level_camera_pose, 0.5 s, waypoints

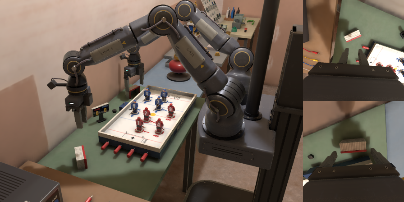R -90 682 1445, 0 100 0, 61 0 79, 107. L -248 563 890, 0 100 0, 19 0 98, 30. Base. Camera 746, 0 47 88, 100 0 0
R477671611500600500561500579107 L438641472500600500519500598030 B500500500

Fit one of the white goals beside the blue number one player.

R477676611
